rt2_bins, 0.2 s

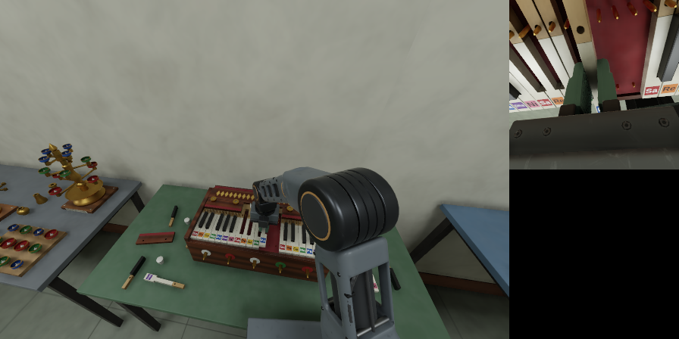R 448 155 189, 0 0 -100, -12 -99 0, 11. Base. Camera 26 171 792, 78 4 -62, 5 -100 0

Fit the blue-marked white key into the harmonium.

0 128 128 124 128 128 128 254 128 128 128
